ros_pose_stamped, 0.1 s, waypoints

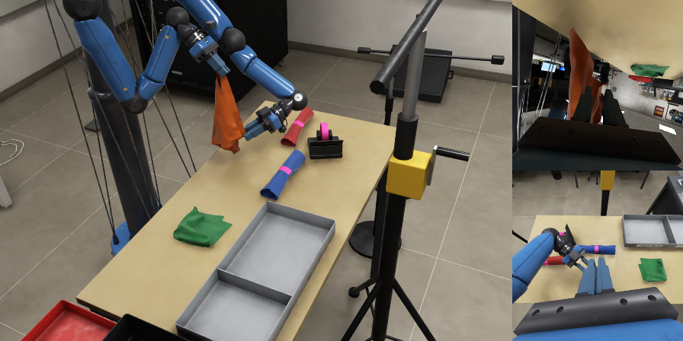R 429 -19 386, 70 -1 -71, 14 -98 14, 5. L 474 12 132, -57 -74 -34, 79 -61 0, 22. Base. Camera 1289 -1346 1165, -40 69 -60, 89 46 -6
right_pose: {position: {x: 0.4293, y: -0.0195, z: 0.3857}, orientation: {x: 0.920, y: 0.091, z: 0.379, w: 0.040}}
right_gripper: {position: 0.0053}
left_pose: {position: {x: 0.4744, y: 0.0120, z: 0.1319}, orientation: {x: 0.735, y: 0.363, z: -0.515, w: 0.252}}
left_gripper: {position: 0.0223}
base: {forward: 0.0000, left: 0.0000, turn_left: 0.000}

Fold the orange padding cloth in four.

right_pose: {position: {x: 0.4293, y: -0.0198, z: 0.3852}, orientation: {x: 0.921, y: 0.088, z: 0.378, w: 0.040}}
right_gripper: {position: 0.0001}
left_pose: {position: {x: 0.4738, y: 0.0127, z: 0.1321}, orientation: {x: 0.735, y: 0.363, z: -0.514, w: 0.253}}
left_gripper: {position: 0.0143}
base: {forward: 0.0000, left: -0.0001, turn_left: 0.000}
